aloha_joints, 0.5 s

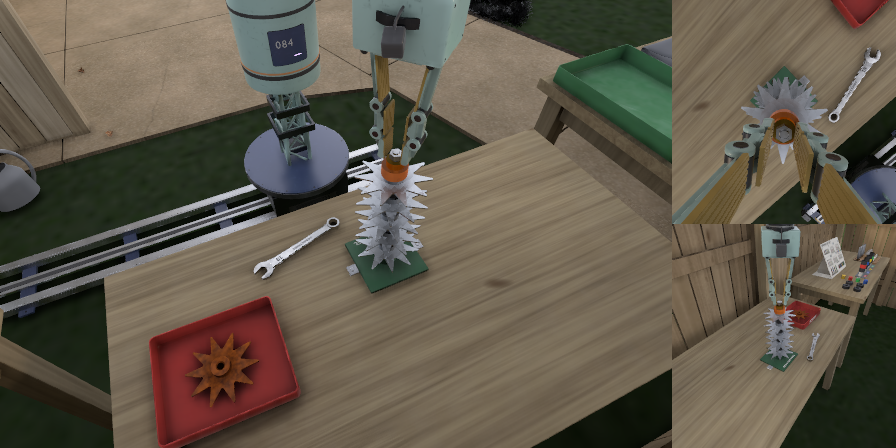R joints 4 46 76 0 59 -131, 950 -62 328, 0 0 -100, -79 -61 0, 27. Torso joints 164. Camera 1362 -327 741, -58 21 -79, 39 92 -4
[0.068, 0.800, 1.319, 0.002, 1.024, -2.295, 0.15, 0.164]

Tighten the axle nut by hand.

[0.068, 0.800, 1.319, 0.002, 1.024, -2.305, 0.07, 0.164]
